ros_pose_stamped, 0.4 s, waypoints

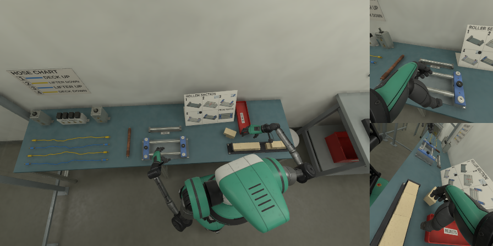R 343 -337 136, 0 9 -100, 42 90 8, 76, tips 15 1 125, 21 92 126, 4 92 126, -12 93 122, -27 91 109. L 352 307 191, 18 -58 -79, -95 -31 1, 76, tips 15 -1 125, 21 -92 126, 4 -93 125, -12 -93 122, -28 -94 107. Base. Camera -20 280 1511, 40 -11 -91, -26 -97 1
right_pose: {position: {x: 0.3432, y: -0.3368, z: 0.1360}, orientation: {x: -0.215, y: -0.976, z: -0.042, w: 0.009}}
right_gripper: {position: 0.0760}
right_thumb: {thumb_x: 0.0149, thumb_y: 0.0012, thumb_z: 0.1246}
right_index: {index_x: 0.0212, index_y: 0.0920, index_z: 0.1256}
right_middle: {middle_x: 0.0037, middle_y: 0.0924, middle_z: 0.1256}
right_ring: {ring_x: -0.0123, ring_y: 0.0928, ring_z: 0.1220}
right_little: {little_x: -0.0270, little_y: 0.0909, little_z: 0.1085}
left_pose: {position: {x: 0.3519, y: 0.3071, z: 0.1913}, orientation: {x: 0.766, y: -0.556, z: 0.260, w: 0.192}}
left_gripper: {position: 0.0763}
left_thumb: {thumb_x: 0.0152, thumb_y: -0.0013, thumb_z: 0.1247}
left_index: {index_x: 0.0209, index_y: -0.0924, index_z: 0.1256}
left_middle: {middle_x: 0.0041, middle_y: -0.0928, middle_z: 0.1253}
left_ring: {ring_x: -0.0124, ring_y: -0.0930, ring_z: 0.1216}
left_little: {little_x: -0.0281, little_y: -0.0941, little_z: 0.1075}
base: {forward: 0.0000, left: 0.0000, turn_left: 0.000}

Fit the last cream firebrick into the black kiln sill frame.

right_pose: {position: {x: 0.3648, y: -0.3198, z: 0.1369}, orientation: {x: -0.010, y: -0.996, z: -0.018, w: -0.084}}
right_gripper: {position: 0.0755}
right_thumb: {thumb_x: 0.0150, thumb_y: 0.0017, thumb_z: 0.1246}
right_index: {index_x: 0.0212, index_y: 0.0922, index_z: 0.1256}
right_middle: {middle_x: 0.0037, middle_y: 0.0926, middle_z: 0.1256}
right_ring: {ring_x: -0.0123, ring_y: 0.0930, ring_z: 0.1220}
right_little: {little_x: -0.0278, little_y: 0.0944, little_z: 0.1070}
left_pose: {position: {x: 0.3518, y: 0.3071, z: 0.1913}, orientation: {x: 0.766, y: -0.555, z: 0.260, w: 0.192}}
left_gripper: {position: 0.0764}
left_thumb: {thumb_x: 0.0152, thumb_y: -0.0017, thumb_z: 0.1249}
left_index: {index_x: 0.0209, index_y: -0.0926, index_z: 0.1255}
left_middle: {middle_x: 0.0040, middle_y: -0.0926, middle_z: 0.1253}
left_ring: {ring_x: -0.0125, ring_y: -0.0926, ring_z: 0.1216}
left_little: {little_x: -0.0281, little_y: -0.0940, little_z: 0.1076}
base: {forward: 0.0000, left: -0.0002, turn_left: 0.000}
